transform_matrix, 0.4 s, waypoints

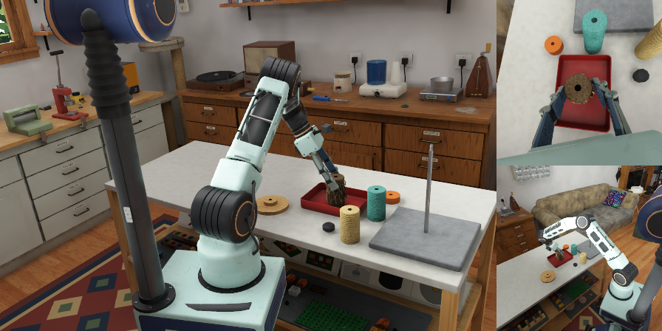R 610 -167 94, -3 -50 -87, -100 6 0, 61. Base. Camera -746 -307 726, 88 28 -38, 26 -96 -9
matrix: -0.053 -0.998 -0.030 0.610 -0.864 0.061 -0.501 -0.167 0.501 0.000 -0.865 0.094; gripper: 0.061
base: 0.000 0.000 0.000

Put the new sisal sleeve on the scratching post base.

matrix: -0.052 -0.998 -0.030 0.611 -0.865 0.061 -0.498 -0.165 0.499 0.000 -0.866 0.097; gripper: 0.078
